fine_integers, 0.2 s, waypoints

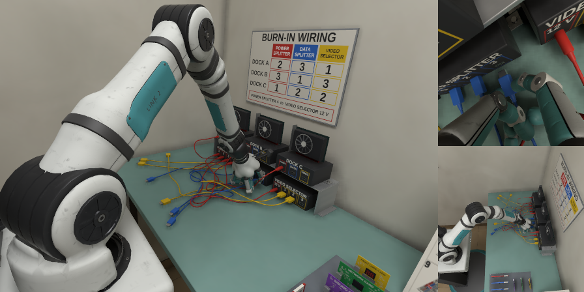R 694 272 824, 58 6 -81, -81 -9 -58, 39, tips 0 28 100, 10 -1 143, 16 22 108, -16 22 108, -17 -2 145. Base. Camera 51 -343 1305, 56 75 -36, 81 -58 6
69397,27227,82441,-19520,17520,-5599,3868,0,2819,9966,1033,-51,14323,1560,2197,10800,-1569,2183,10806,-1690,-164,14539,0,0,0

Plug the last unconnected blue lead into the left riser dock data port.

69770,27161,82372,-19380,17541,-5743,3839,0,2782,9976,-715,-66,13226,1571,2209,10821,-1597,2156,10817,116,78,13499,1,7,0
